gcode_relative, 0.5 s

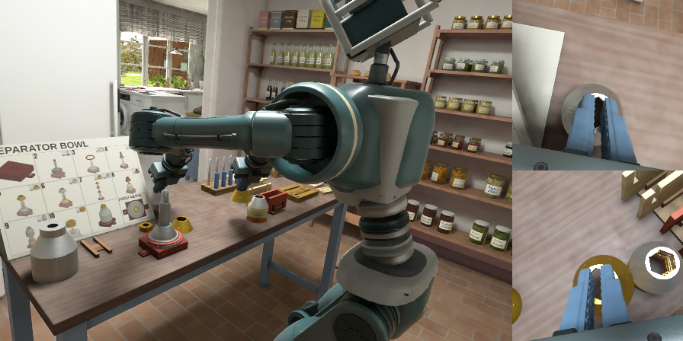R 399 -15 125, 52 -22 -82, -40 -92 -1, 9. L 637 130 72, 57 -3 -82, -5 -100 0, 9. Base. Camera -257 727 470, 61 -74 -28, -75 -65 10

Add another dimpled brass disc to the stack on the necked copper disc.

T1 G91 G1 X7.9 Y-15.6 Z8.8 A0.0 B0.1 C-4.1 S11.0
T2 G91 G1 X0.0 Y0.4 Z0.2 A0.0 B0.0 C0.0 S11.0
